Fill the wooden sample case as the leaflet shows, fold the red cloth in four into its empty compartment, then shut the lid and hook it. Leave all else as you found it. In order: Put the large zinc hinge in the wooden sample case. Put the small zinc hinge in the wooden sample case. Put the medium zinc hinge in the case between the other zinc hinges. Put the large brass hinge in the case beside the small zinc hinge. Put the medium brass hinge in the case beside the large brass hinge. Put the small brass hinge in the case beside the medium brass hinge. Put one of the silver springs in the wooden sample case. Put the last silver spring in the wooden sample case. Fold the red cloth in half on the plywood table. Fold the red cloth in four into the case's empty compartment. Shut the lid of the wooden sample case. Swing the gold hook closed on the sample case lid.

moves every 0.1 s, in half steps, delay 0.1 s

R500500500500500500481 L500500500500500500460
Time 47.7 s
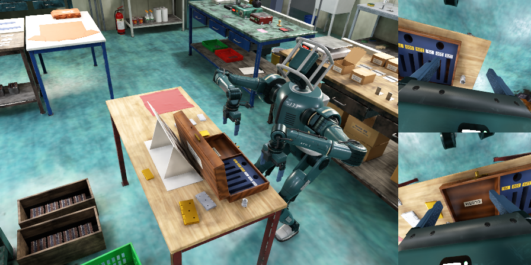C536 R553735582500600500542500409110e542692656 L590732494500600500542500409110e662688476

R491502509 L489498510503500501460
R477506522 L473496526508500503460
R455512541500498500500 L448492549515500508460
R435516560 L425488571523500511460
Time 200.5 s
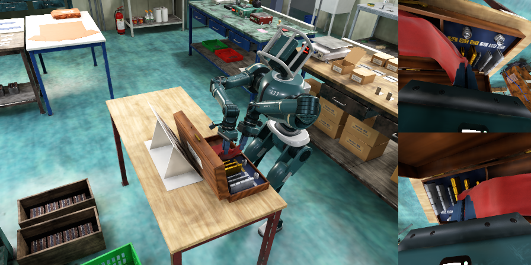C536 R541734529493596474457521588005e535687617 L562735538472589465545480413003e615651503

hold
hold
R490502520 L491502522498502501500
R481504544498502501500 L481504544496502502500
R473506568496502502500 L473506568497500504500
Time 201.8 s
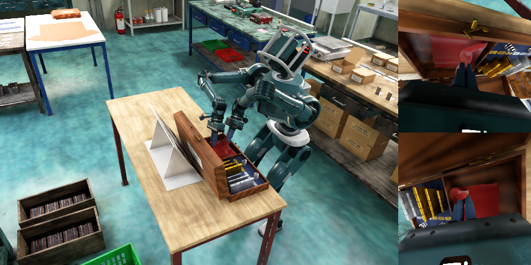C536 R527749562486589457457534584005e517697659 L548750571466579449547468418003e576656544

R487552528489498501500 L489550528488498499500e462552551
R490546520493500499500 L492544520493500499500e469558519
R493538514 L495536513e476556496
R498522505 L499520507e487534495
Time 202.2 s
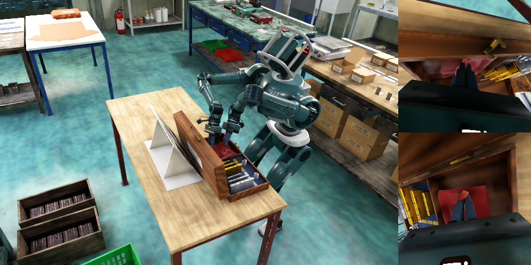C536 R525758567487587452457539581005e517703666 L546759575467577445548463420003e571665550

R499506503501500502513 L501506502500500500515
hold
R500500500500500500500
hold
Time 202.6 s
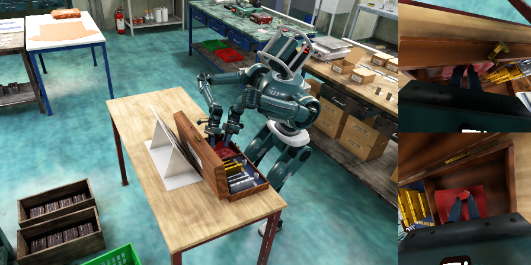C536 R525760567487587452456538581018e518704667 L546761576467576445548463420018e569669550

R498498501 L498498501
R496490506 L495490509
R493480514 L493480514
R492472520 L491470518
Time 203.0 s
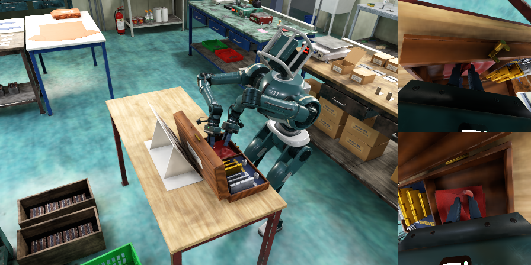C536 R524758569487587452456538581018e518703669 L545759577467576445548463420018e569668550

R490464520 L490464520502500499500
R492452520509500500500e498460505 L490452520509500500500
R492444520518502500500 L491442518516502501500
R493444512522502500500 L495444513522504500500
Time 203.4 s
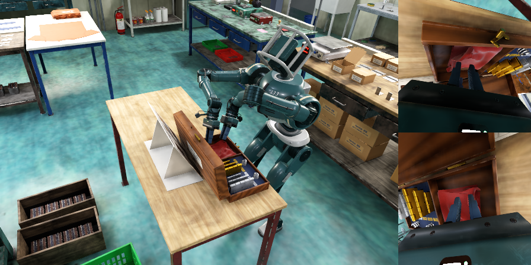C536 R522748573486589458457533584018e517696671 L543749582466580450547468418018e572663547

R493452512521502499500 L496452506521504499500
R491464522515500499500 L505464487513504500500
R483474539 L515472462504502500500e530474452
R473470564504496500500 L524464433502500499500
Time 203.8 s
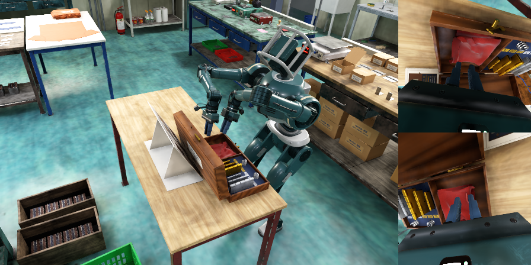C536 R520740578486594468457524587018e518690671 L544740579465585460545477414018e578658536

R464462588509488500538 L524448411505500497540
R464460601520474499500 L512432404509500496540
R468458609529462500500 L493422406514500491540
R471460611536450496500 L478416411515500490540
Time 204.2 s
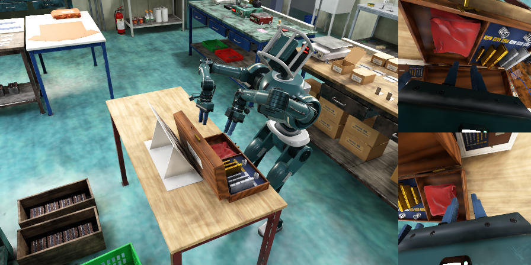C536 R513732599491597478443513581041e520686686 L546727560468588466544482412037e595654514

R476464607539444493500 L470414414518500491539e579502434
R482472584531454492500 L469414417519500489500
R487480557521468492500 L468412418519500489500
R493490528512484497500 L460418417517500490500
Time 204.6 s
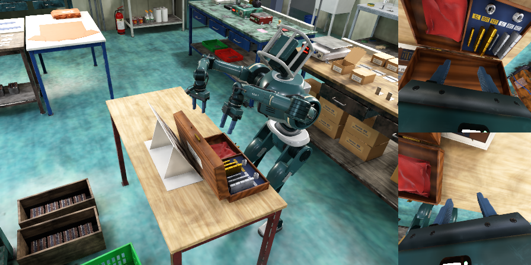C536 R509725617500600498420501560056e523683691 L540708542475595479543491410073e609655503

L451424417516500492500
R498502501 L438436421513500494500
R498502501 L422446424509500496500e459498526
L407464431505500496500e436500542
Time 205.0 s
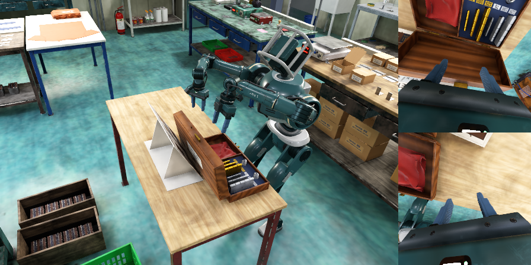C536 R508725618500600500418500558056e523683691 L527693525480598490542499409076e606657504

L405480441503500496500e425506551
L420490458
L443496474
L470500488
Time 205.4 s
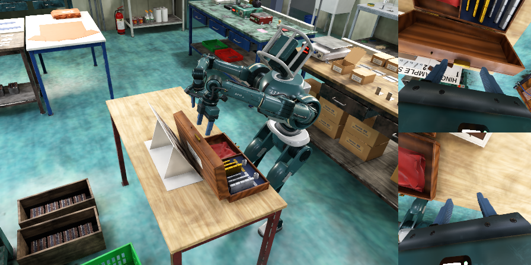C536 R508725618500600500418500558056e523683691 L510690516482598492542501409076e592658514

hold
hold
hold
hold
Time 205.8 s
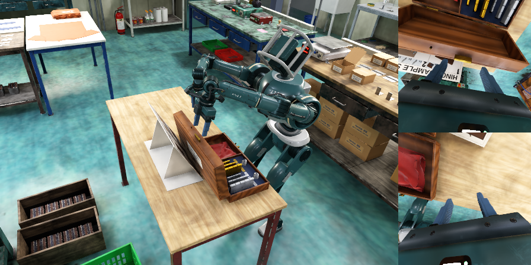C536 R508725618500600500418500558056e523683691 L509690515482598491542500409076e591659514

hold
L496512500
L494526501
L491536500
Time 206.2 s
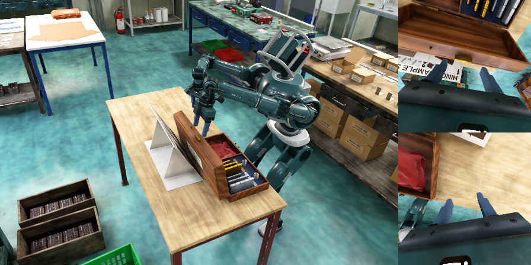C536 R508725618500600500418500558056e523683691 L508692515481598491542500409076e591659514

L491538500
L491536500
L492530502
L496518500
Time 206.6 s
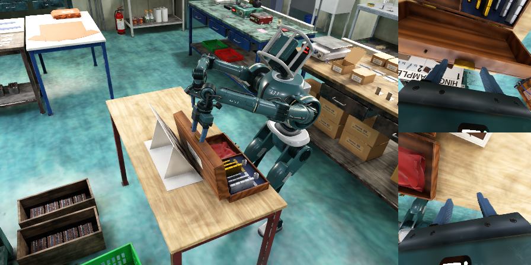C536 R508725618500600500418500558056e523683691 L506700515482598491542500409076e589663512

L498506501
hold
L500500500500500500469
hold
hold
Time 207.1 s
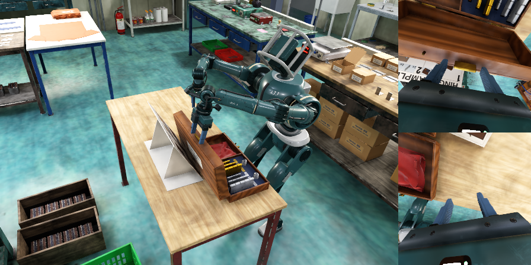C536 R508725618500600500418500558056e523683691 L506701515481598491542500409071e589664512

hold
hold
hold
hold
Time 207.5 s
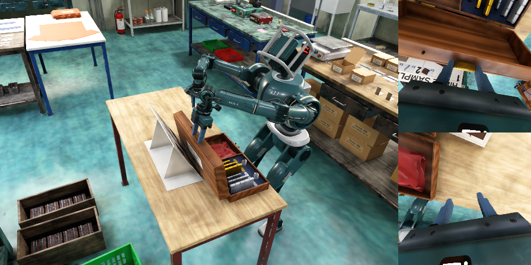C536 R508725618500600500418500558056e523683691 L506701515482598491542500409050e589664512

hold
L512496507501500502500
L528490513499500503500e531484481
L546486522499500503500e544480472
L560486529499500503500e555482467
